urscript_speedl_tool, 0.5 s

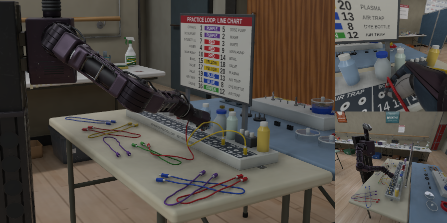R 131 442 1669, 11 75 65, 99 -5 -11, 1, tips 12 29 104, 13 47 105, 6 38 53, -9 36 47, -18 35 42. Base. Camera 526, 0 22 97, 100 0 0

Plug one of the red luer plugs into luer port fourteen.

speedl(in_tool([-0.002, 0.001, 0.005, 0.00, 0.00, 0.00]), a=5)
rq_move(255)
set_thumb([-0.005, -0.022, 0.010])
set_index([-0.006, 0.017, 0.012])
set_middle([0.000, 0.000, 0.000])
set_ring([0.000, 0.000, 0.000])
set_little([0.000, 0.000, 0.000])
set_base([0.000, 0.000, 0.000])
